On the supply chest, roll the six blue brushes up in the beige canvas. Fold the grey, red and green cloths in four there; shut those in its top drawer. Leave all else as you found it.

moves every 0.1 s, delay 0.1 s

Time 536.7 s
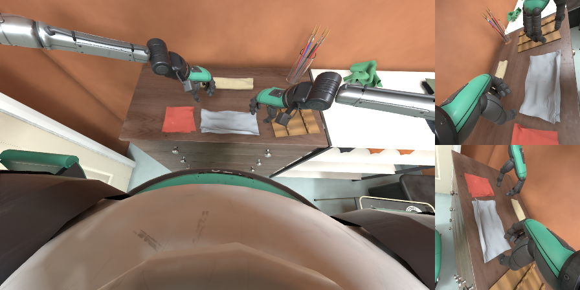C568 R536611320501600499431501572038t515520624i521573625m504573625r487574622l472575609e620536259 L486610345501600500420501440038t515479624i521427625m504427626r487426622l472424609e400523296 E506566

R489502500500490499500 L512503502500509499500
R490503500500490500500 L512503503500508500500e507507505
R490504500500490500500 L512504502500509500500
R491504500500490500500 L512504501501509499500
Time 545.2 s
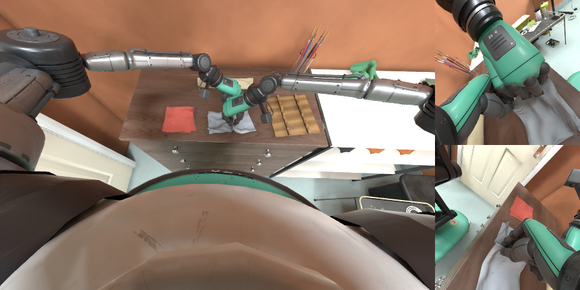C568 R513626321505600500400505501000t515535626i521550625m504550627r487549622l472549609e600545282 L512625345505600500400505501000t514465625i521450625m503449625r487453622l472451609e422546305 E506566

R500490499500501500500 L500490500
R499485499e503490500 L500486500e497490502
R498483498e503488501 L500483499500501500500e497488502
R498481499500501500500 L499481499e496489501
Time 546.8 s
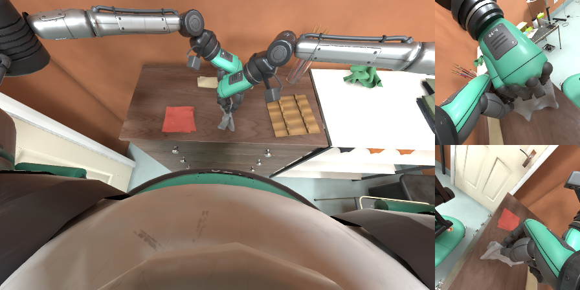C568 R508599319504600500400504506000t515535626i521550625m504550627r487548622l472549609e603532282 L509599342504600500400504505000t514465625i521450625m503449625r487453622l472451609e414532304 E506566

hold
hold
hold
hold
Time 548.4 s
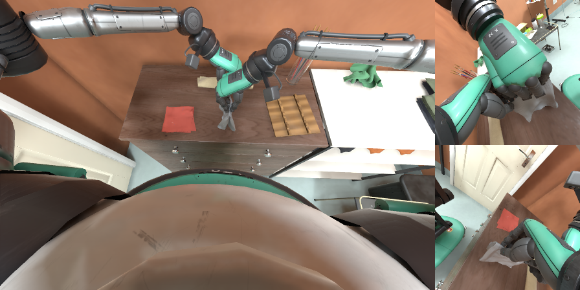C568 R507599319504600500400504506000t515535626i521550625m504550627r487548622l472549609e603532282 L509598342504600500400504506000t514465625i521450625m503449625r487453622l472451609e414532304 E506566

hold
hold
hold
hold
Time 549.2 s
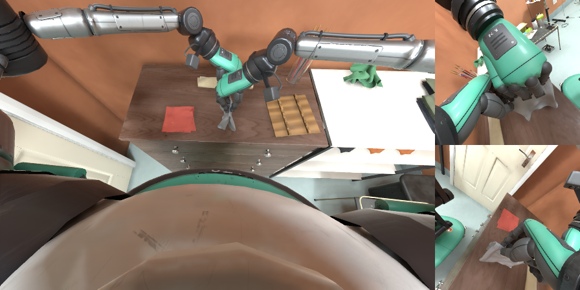C568 R507599319504600500400504506000t515535626i521550625m504550627r487548622l472549609e603532282 L509598342504600500400504506000t514465625i521450625m503449625r487453622l472451609e414532304 E506566

B500527500
B500538500
B500546500
B500550500
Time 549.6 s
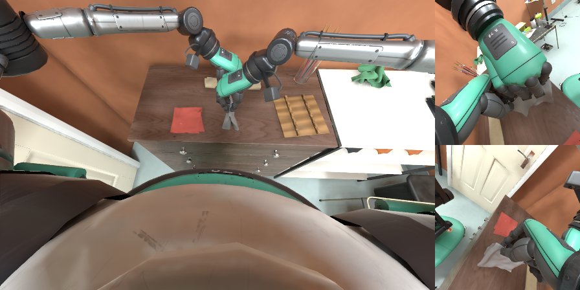C568 R507599319504600500400504506000t515535626i521550625m504550627r487548622l472549609e604532282 L508598342504600500400504506000t514465625i521450625m503449625r487453622l472451609e415532304 E506566

B500550500
B500547500
B500541500
B500531500
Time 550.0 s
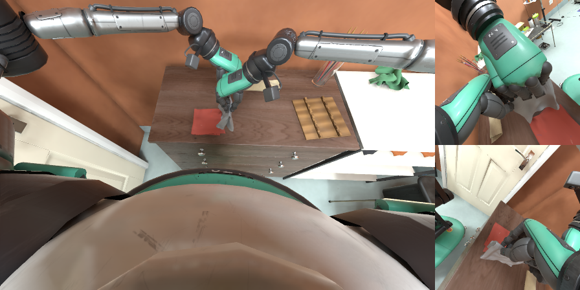C568 R508599319505600500400505506000t515535626i521550625m504550627r487548622l472549609e606532282 L509598342505600500400505506000t514465625i521450625m503449625r487453622l472451609e416532304 E506566

B500519500
B500508500
hold
hold
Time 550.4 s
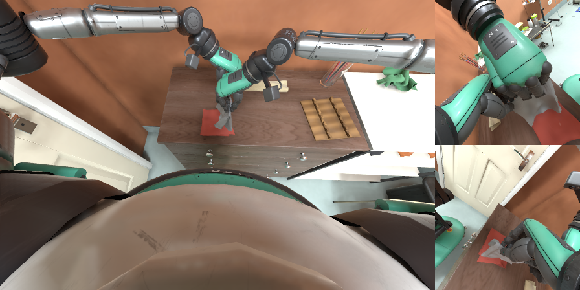C568 R508599319505600500400505506000t515535626i521550625m504550627r487548622l472549609e604532282 L509598342505600499400505506000t514465625i521450625m503449625r487453622l472451609e415532304 E506566

hold
hold
hold
hold
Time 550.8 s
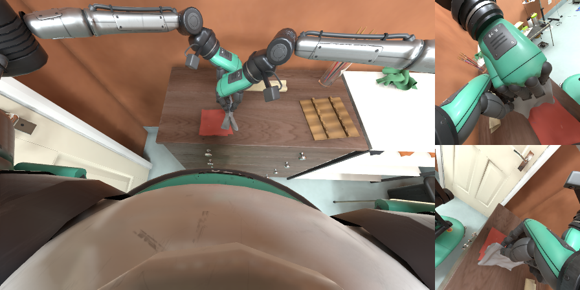C568 R507599319504600500400504506000t515535626i521550625m504550627r487548622l472549609e603532282 L509598342504600500400504506000t514465625i521450625m503449625r487453622l472451609e414532304 E506566

hold
hold
hold
hold
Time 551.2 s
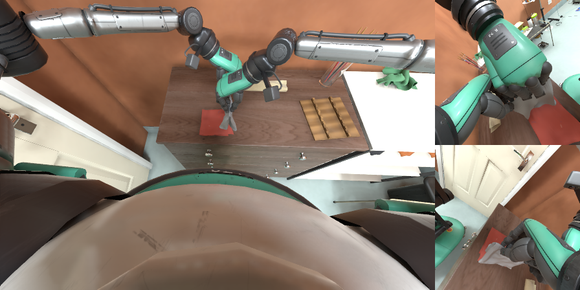C568 R507599319504600500400504506000t515535626i521550625m504550627r487548622l472549609e602532282 L509598342504600500400504506000t514465625i521450625m503449625r487453622l472451609e413532304 E506566

R496500500 L496500500
R493500500 L493500500
R492499501 L492499501
R491499501 L491499501
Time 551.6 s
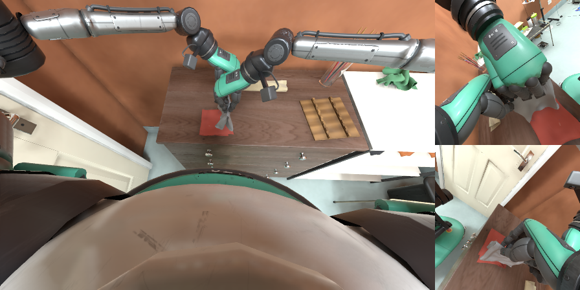C568 R506599319505600500400504506000t515535626i521550625m504550627r487548622l472549609e602532283 L507598342504600500400504506000t514465625i521450625m503449625r487453622l472451609e413532303 E506566

R489500501 L489500501
R488500501 L488500501
R487499501 L486500501
R486499501 L486500501
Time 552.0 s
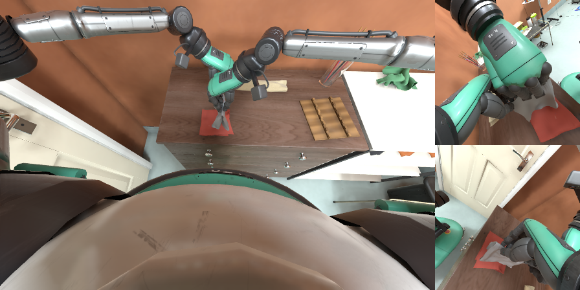C568 R501599319505600500400504506000t515535626i521550625m504550627r487548622l472549609e598532286 L502598343504600500400504506000t514465625i521450625m503449625r487453622l472451609e409532302 E506566

R484500501 L485499501
R484500501 L484499501
R484500500500500501500 L484500501
R484500501e487498508 L484500501e491497494
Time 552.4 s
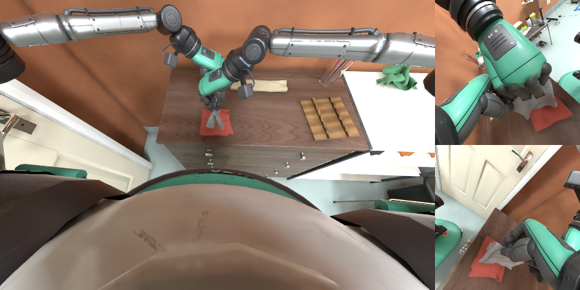C568 R493599320504600500400504506000t515535626i521550625m504550627r487548622l472549609e592533290 L494598343504600500400504506000t514465625i521450625m503449625r487453622l472451609e404533298 E506566

R484500501 L484500501
R484499501 L484499501
R484500501 L485500501
R484500501 L484500501
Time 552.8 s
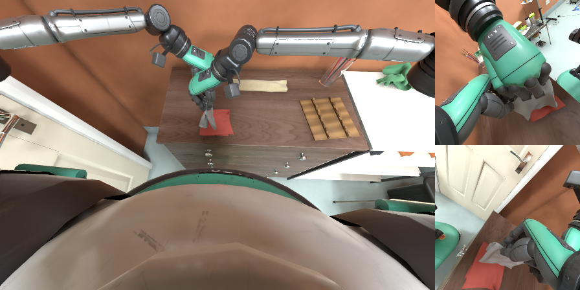C568 R487599320504600500400504506000t515535626i521550625m504550627r487548622l472549609e587533293 L488598343504600500400504506000t514465625i521450625m503449625r487453622l472451609e401532296 E506566

R484502501500500500500 L484502501
R484503501 L484503501
R484504501 L484505502
R484505501 L484506501
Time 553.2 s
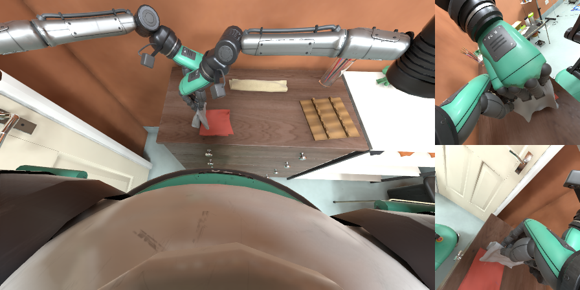C568 R480600321504600500400504506000t515535626i521550625m504550627r487548622l472549609e581534295 L481599344504600500400504506000t514465625i521450625m503449625r487453622l472451609e397533293 E506566

R485507501 L485506501
R487508500 L487507501
R488509500 L488509500
R490511500e489503503 L489511500e497500497
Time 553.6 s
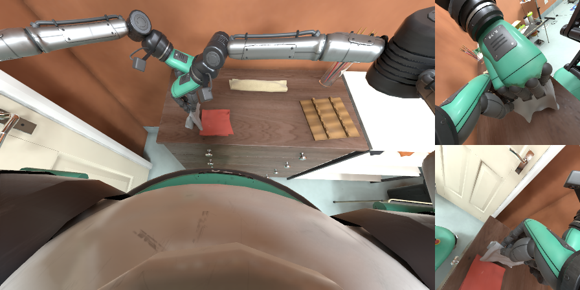C568 R474603321504600500400504506000t515535626i521550626m504550627r487548622l472549609e575536297 L475602344504600500400504506000t514465625i521450625m503449625r487453622l472451609e394534291 E506566

R490512500 L490512500
R491512500 L491511501
R495507500 L494508500
R498502500
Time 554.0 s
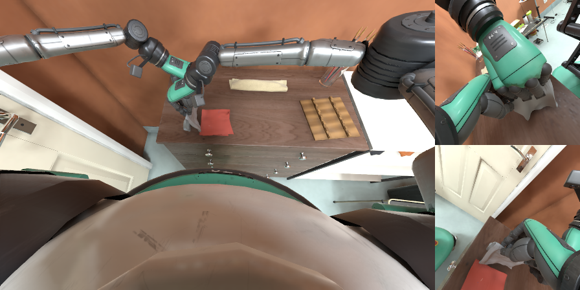C568 R469608321504600500400504506000t515535626i521550626m504550627r487548622l472549609e570538298 L471608344504600499400504506000t514465625i521450625m503449625r487453622l472451609e393535289 E506566

hold
hold
hold
R496505500 L496504500
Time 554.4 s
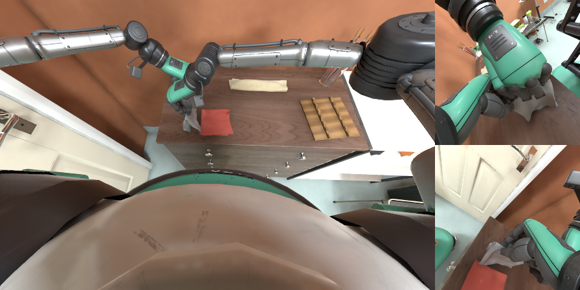C568 R469608321504600500400504506000t515535626i521550626m504550627r487548622l472549609e569538298 L470608344504600500400504506000t514465625i521450626m503449625r487453622l472451609e393536289 E506566

R491510500 L491510500
R488512501 L488512501
R488511501 L488511501
R489511501 L488511501
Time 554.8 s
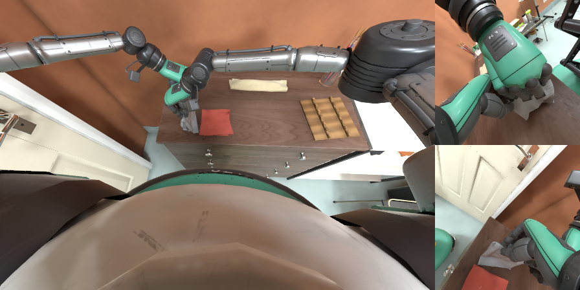C568 R465612322504600500400504506000t515535626i521550626m504550627r487548622l472549609e566540298 L467612345504600500400504506000t514465625i521450626m503449625r487453622l472451609e393537288 E506566

R488511501 L488511501
R488510501500500499500 L488510501500500499500
R488510501 L488510501
R488511501 L488511501
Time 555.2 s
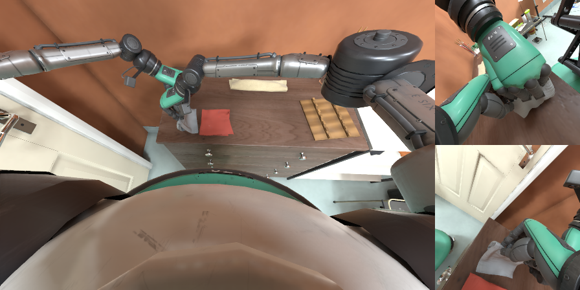C568 R460617322505600499400505506000t515535626i521550625m504550627r487548622l472549609e560544298 L461616345505600499400505506000t514465625i521450626m503449625r487453622l472451609e391539287 E506566

R488511501 L488511501
R489511501 L488511501
R489511500 L489511501
R488510500e487514495 L489511501
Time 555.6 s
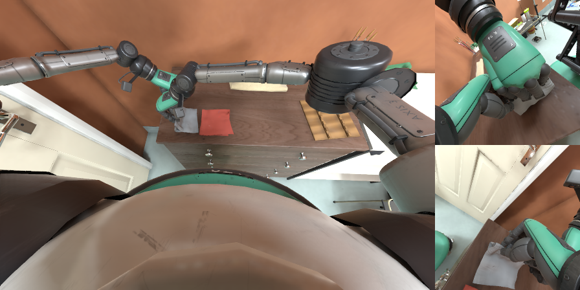C568 R455622323505600499400505506000t515535626i521550625m504550627r487548622l472549609e553547298 L456622345505600499400505506000t514465625i521450626m503449625r487453622l472451609e391541285 E506566

R488510501e487519492 L488510501
R488511501e486518492 L488510501
R489511501e487517492 L489510501
R490510501e488515492 L490510500
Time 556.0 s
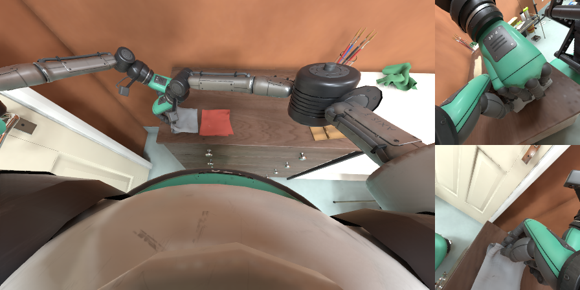C568 R450627323505600499400505506000t515535626i521550625m504550627r487548622l472549609e547554295 L451626346505600499400505506000t514465625i521450626m503449625r487453622l472451609e391543285 E506566

R490508501e488511493 L491508501
R491508501e488508493 L491507501
R492508500e488508493 L492508501
R492506500e489507494 L492507501
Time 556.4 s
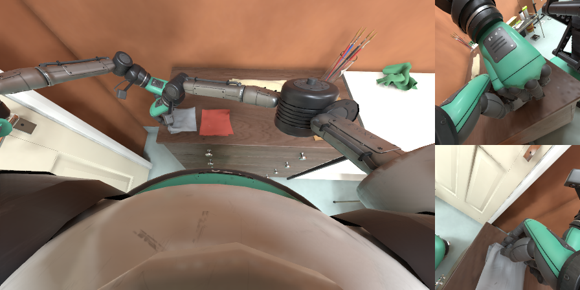C568 R446631323505600499400505506000t515535626i521550625m504550627r487548622l472549609e542559291 L447630346505600499400505506000t514465625i521450626m503449625r487453622l472451609e391545284 E506566

R493506501e490506494 L493506500
R494505501 L493505501
R494504501 L494504501
R495504500 L495504500
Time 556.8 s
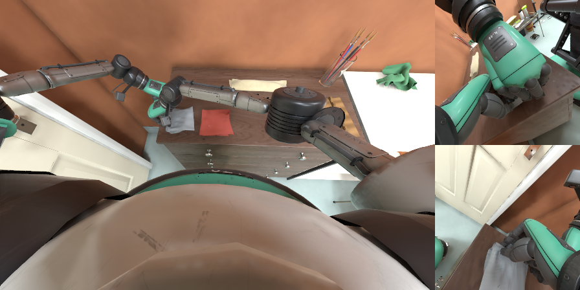C568 R442634324505600499400505506000t515535626i521550626m504550627r487548622l472549609e536562288 L443633347505600499400505506000t514465625i521450626m503449625r487453622l472451609e392546284 E506566

R496503500 L496503500
hold
hold
hold
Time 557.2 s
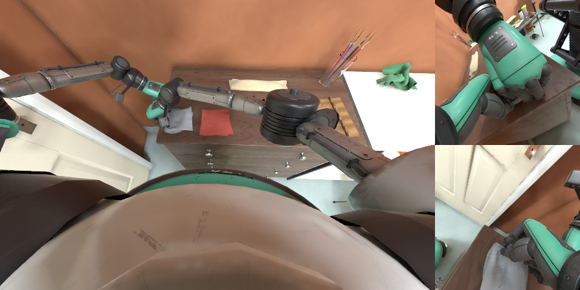C568 R441635324505600499400505506000t515535626i521550626m504549627r487548622l472549609e534562288 L442634347505600499400505506000t514465624i521450626m503449625r487453622l472451609e392546284 E506566

hold
R499500500t501514496i500494498m500497498r500501500l500501500 L499500500t502489497i499504498m501502499r500498500l500498501
R498500500t501506497i500503500m500504499r500508501l499506501 L498500500t501496498i500496500m501495500r500492500l499493501
R498499500t500497498i500508499m500512500r500512500l499515501 L497500500t501504500i500494499m500488500r500485500l499484501
R498499501t500493499i500515500m500512500r500514500l500515500 L497499501t501507500i500485501m500487500r500482501l500483500
R497498501t500491500i500516500m500511499r501511499 L498498501t501509501i500483500r500489500l501489499
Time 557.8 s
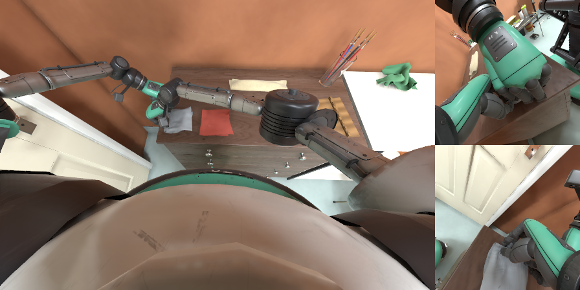C568 R440635324505600499400505506003t515536624i521552626m504555626r487555622l471556610e534562288 L442634347505600499400505506004t514464624i521447626m504444625r487445622l471444610e392546284 E506566

R497498500t500495500i500509500l501506499 L498498500t500505500i500490499l501495499
R497498500501500500500r500503500 L497499500501500500500i500498499
L497499500
R498499500 L498499500
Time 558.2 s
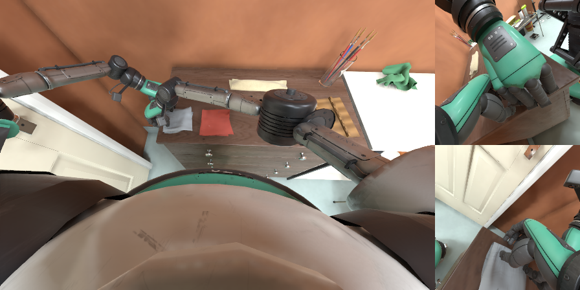C568 R439634324505600500400505506022t515528624i521566625m504565625r488565621l472568609e532562287 L440634347505600500400505506023t515472624i521434625m504435625r487434622l472432609e391546284 E506566

L499499501
R499499500
hold
hold
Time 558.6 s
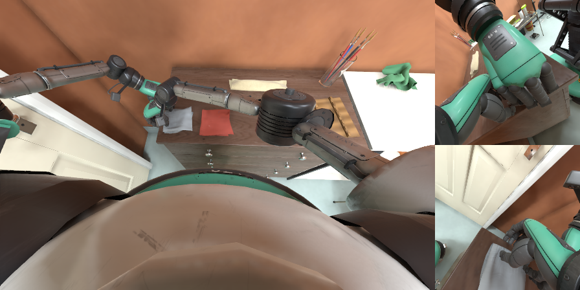C568 R439634324505600500400505506022t515528624i521565625m504566625r487566622l472568609e532562287 L440633347505600500400505506023t515472624i521434625m504435625r487434622l472432609e391546283 E506566

hold
R501494500 L500493500
R501487499 L500487500
R502482499500499499500 L500482501e495489498
R503480498 L500479501499499500500e495488499
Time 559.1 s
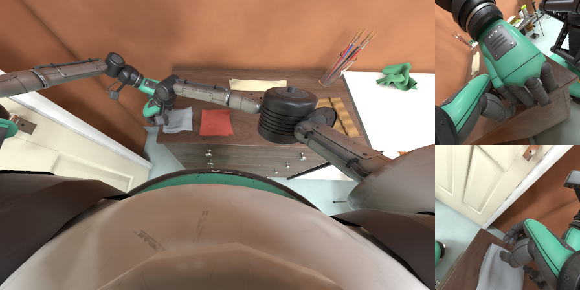C568 R439631324505600500400505506022t515528624i521565625m504566625r487566622l472568609e533561288 L440631347505600500400505506023t515472624i521434625m504435625r487434622l472432609e390545283 E506566

R504481499499502500500 L500479501499497500500
R505482498499504501500 L500481500499495500500
R507483498500505501500 L500482500500493500500
R508484498500505501500 L500482500500491501500
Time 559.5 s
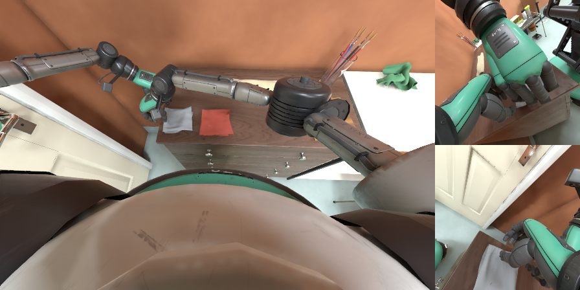C568 R440623323505600500400505509022t515528624i521565625m504566625r487566622l472568609e538558291 L440622348505600500400505502023t515472624i521434625m504435625r487434622l472432609e387540281 E506566

R510485497500506501500 L499483500500491501500
R511485498500506500500 L499483500500491501500
R512486497500506500500 L499484499499490501500
R513486497500506501500e519492505 L498484499499490500500
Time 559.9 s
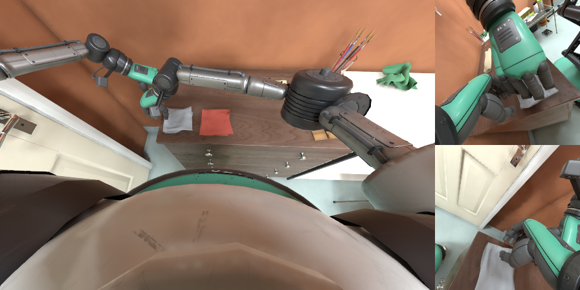C568 R445616323504600500402504517022t515528624i521565625m504566625r487566622l472568609e546556294 L439614348503600500401503488023t515472624i521434625m504435625r487434622l472432609e384537277 E506566

R515487497500506501500 L497486499500490500500
R517488497500506501500 L498486499500491501500
R518489497500506501500 L498487499500491501500
R519489497500506500500 L497488499500491501500
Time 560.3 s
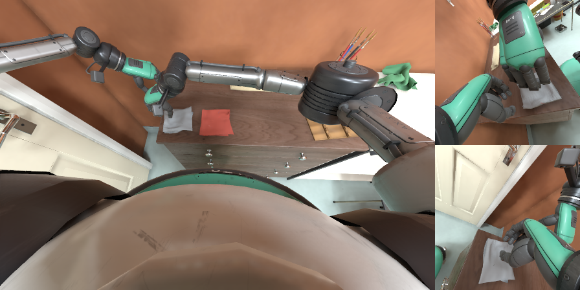C568 R451611322502600500404502526022t515528624i521565625m504566625r487566622l472568609e555553295 L438608347503600500404503474023t515472624i521434625m504435625r487434622l472432609e381534272 E506566

R521491496500506500500 L496489499500490501500
R522493496500506500500 L496491498499490501500
R522494496500506501500 L496492498499491501500
R522495496499506501500 L497493498500492500500
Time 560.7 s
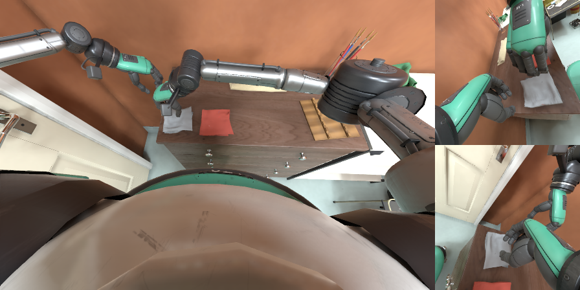C568 R460607320502600500407501536022t515528624i521565625m504566625r487566622l472568609e565553295 L436604347501600500409501460023t515472624i521434625m504435625r487434622l472432609e378532268 E506566

R521497497499505500500 L497496498500492500500
R518498498500504500500 L497498499500493501500
R514498498500503500500 L497498498500495501500
R511499498500502500500 L498499498500496501500
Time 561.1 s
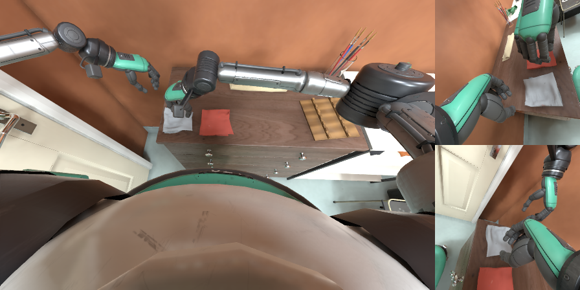C568 R469605319500600500410500543022t515528624i521565625m504566625r487566622l472568609e574553293 L435601346501600500414501449023t515472624i521434625m504435625r487434622l472432609e377531265 E506566

R507500499500501500500e506497499
hold
hold
hold
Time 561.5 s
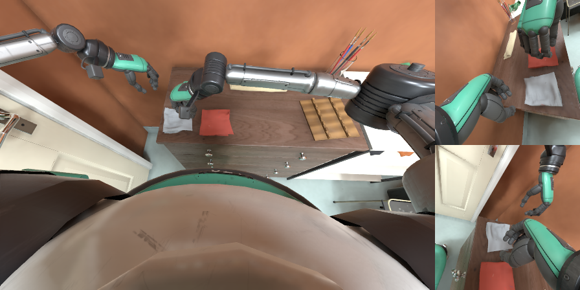C568 R472605319500600500411500545022t515528624i521565625m504566625r487566622l472568609e577552292 L435601346500600500416500446023t515472624i521434625m504435625r487434622l472432609e376530264 E506566

hold
R509496501500503500500t500497500i500503500m500503500r500503500l500503500 L501498498500498500500t500503500i500497500m500497500r500497500l500497500
R519493501500506500500t500491500i500509500m500509500r500509500l500509500 L503497496500495500500t500508500i500492500m500491500r500491500l500491500
R528490501500509500500 L505497495500493500500t500508500i500492500
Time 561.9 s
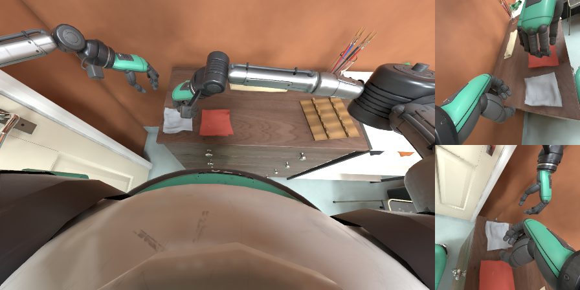C568 R475604319500600500412500547026t515527624i521567625m504567625r487568622l472570609e579552292 L435601345500600500417500444026t515474624i521433625m504433625r487433622l472430609e376530263 E506566

R534489501500511500500 L506496493500492500500
R538489502500511500500 L507496492500491500500
R540489502500512500500 L506496492500491500500
R541489502500512500500e531490482 L507496492500491500500
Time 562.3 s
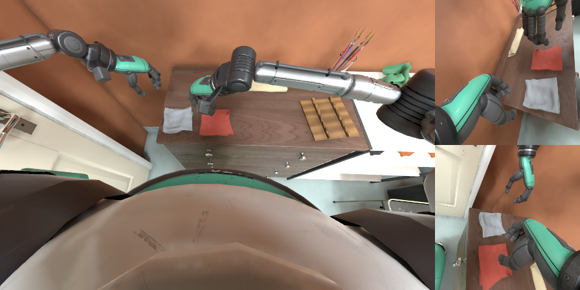C568 R489599320500600500421500561040t515519624i521574625m504574625r487575622l472577609e590550287 L437600342500600500425500434040t515480624i521426625m504426625r487425622l472423609e375530260 E506566

R541491502500512500500e530489481 L507496492500490500500
R541492503500513500500 L507496492500490500500
R541494502500513500500 L507497492500491500500
R541495502500513500500 L507496492500491500500
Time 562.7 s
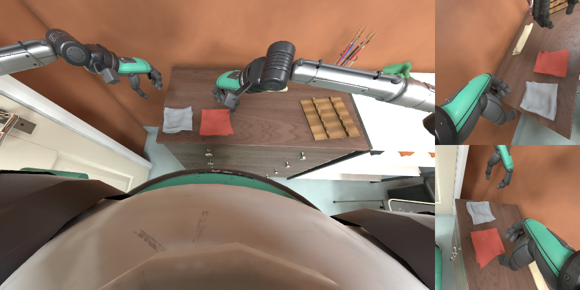C568 R508595321499600501434499575040t515519624i521574625m504575625r487575622l472577609e604546277 L440598339500600500435500424040t515481624i521426625m504426625r487425622l472423609e374529257 E506566

R541497501500513500500 L507497492500490500500
R541498501501513500500 L507497492500490500500
R542498501502513500500 L507497492499490500500
R542498501503514501500 L507497492499490500500
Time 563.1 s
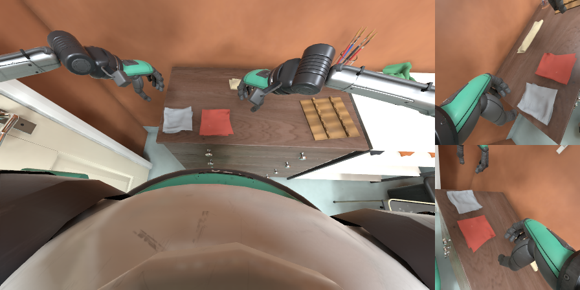C568 R526594322499600502450498587040t515519624i521574625m504575625r487575622l472577609e615544265 L443596336501600500447501415040t515481624i521426625m504426625r487425622l472423609e373529255 E506566

R542498501503514501500 L507497492500490501500
R541499501502514501500e515486469 L507497492500491501500
R540499501502513501500 L507498492500491500500
R536499502502512501500 L506498493500492500500
